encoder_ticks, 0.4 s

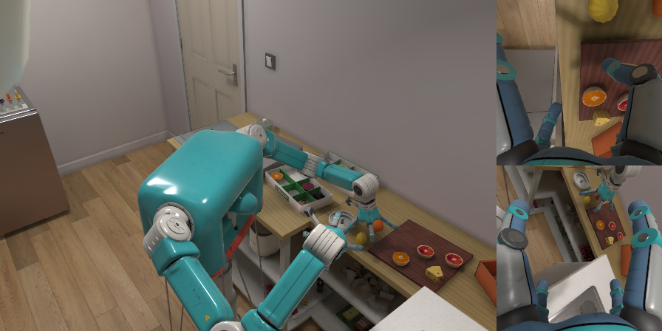R joints 59 44 -22 106 105 -85 67, 421 -96 412, -4 77 -64, 100 3 -3, 126, tips 0 -73 123, 72 0 123, 0 72 123, -72 0 123. L joints 34 42 -28 99 45 -99 -36, 489 317 120, 20 5 -98, -30 96 -1, 70, tips 0 42 123, 96 0 109, 0 -41 123, -93 0 112. Torso joints 524. Base. Camera 552 -916 1172, -34 77 -54, 92 39 -3
2715,2547,1796,3257,3238,1085,2812,126,0,-73,123,72,0,123,0,72,123,-72,0,123,2437,2527,1728,3172,2560,926,1633,70,0,42,123,96,0,109,0,-41,123,-93,0,112,524,0,0,2048

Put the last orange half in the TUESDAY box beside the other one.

2715,2547,1796,3260,3238,1086,2814,126,0,-73,123,72,0,123,0,72,123,-72,0,123,2436,2528,1729,3175,2561,924,1635,70,0,42,123,96,0,108,0,-42,123,-96,0,108,524,85,0,2048
